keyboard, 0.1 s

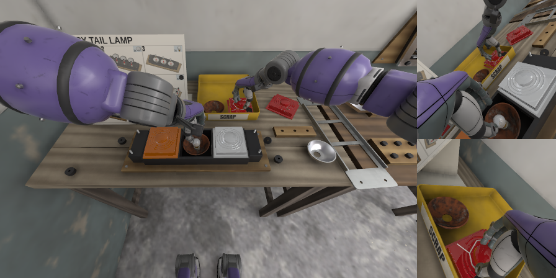R 135 413 482, 0 100 1, -52 -1 85, 33, tips 15 21 124, 24 68 125, 7 70 125, -10 42 56. L -41 348 273, 0 100 0, -37 0 -93, 34, tips 15 -22 125, 24 -71 126, 6 -71 125, -10 -40 66. Base. Head 0 54. Camera 436, 0 81 58, 100 0 0

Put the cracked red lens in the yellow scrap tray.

R> x15 thumb 0 -10 2 index 1 4 1 middle 0 5 2 L> f8
